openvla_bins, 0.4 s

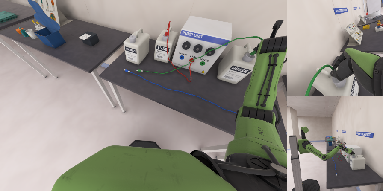R 625 -251 524, 17 -39 91, 97 20 -9, 0, tips 17 39 123, 18 56 125, 7 45 63, -10 43 56. Base. Head 4 58. Camera 549, 0 -53 -85

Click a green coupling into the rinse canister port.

128 129 133 128 127 127 0 129 137 122 130 119 121 128 128 128 128 128 128 128 128 128 128 128
